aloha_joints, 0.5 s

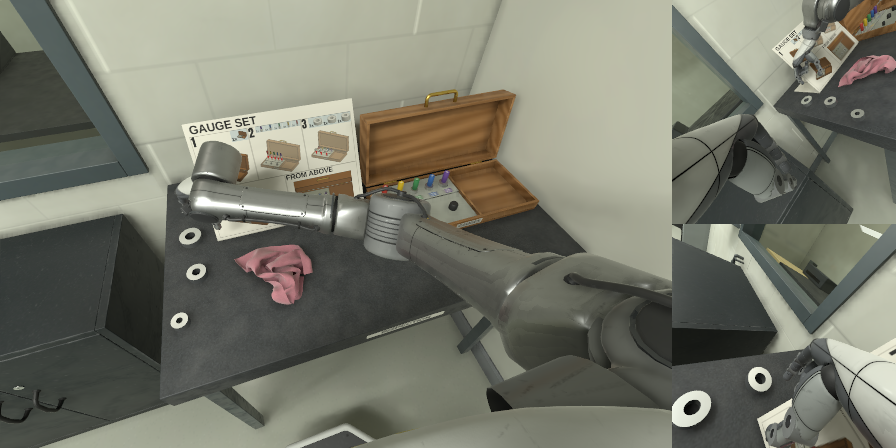R joints 56 10 -58 78 34 -62 33, 696 134 99, 2 2 -100, 78 63 3, 43, tips 12 10 134, 16 91 136, 7 47 80, -11 43 71. L joints -32 90 13 130 72 -36 12, 450 471 190, 3 -2 -100, -91 42 -3, 0, tips 17 -39 135, 17 -61 136, 7 -47 80, -11 -44 71. Torso joints 837. Base. Head -18 50. Camera 128 -20 671, 61 -20 -77, -31 -95 0
[-0.566, 1.574, 0.224, 2.275, 1.263, -0.627, 0.206, 0.00, 0.017, -0.039, 0.135, 0.017, -0.061, 0.136, 0.007, -0.047, 0.080, -0.011, -0.044, 0.071, 0.983, 0.180, -1.017, 1.357, 0.589, -1.078, 0.571, 0.41, 0.012, 0.010, 0.134, 0.016, 0.091, 0.136, 0.007, 0.047, 0.080, -0.011, 0.043, 0.071, 0.837, 0.000, 0.000, 0.000, -0.313, 0.874]

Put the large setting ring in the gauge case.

[-0.567, 1.574, 0.226, 2.279, 1.258, -0.629, 0.212, 0.00, 0.016, -0.040, 0.135, 0.017, -0.061, 0.136, 0.007, -0.047, 0.080, -0.011, -0.044, 0.071, 1.065, -0.020, -1.050, 0.947, 0.626, -0.869, 0.485, 0.41, 0.012, 0.010, 0.134, 0.016, 0.091, 0.136, 0.007, 0.047, 0.080, -0.011, 0.044, 0.071, 0.837, 0.000, 0.000, 0.000, -0.313, 0.874]
